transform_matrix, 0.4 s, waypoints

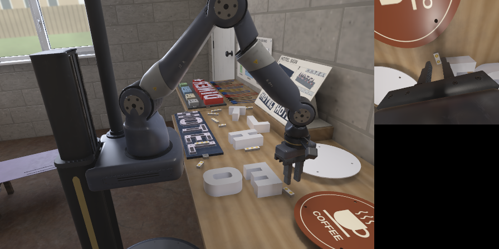R 494 -168 65, 0 1 -100, -98 -21 0, 27. Base. Camera 114 -775 540, 10 92 -38, 99 -14 -7
matrix: 0.212 -0.977 -0.001 0.494 -0.977 -0.212 0.006 -0.168 -0.006 0.000 -1.000 0.065; gripper: 0.027
base: 0.000 0.000 0.000

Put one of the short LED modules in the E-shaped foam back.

matrix: 0.212 -0.977 -0.001 0.492 -0.977 -0.212 0.006 -0.168 -0.006 -0.001 -1.000 0.017
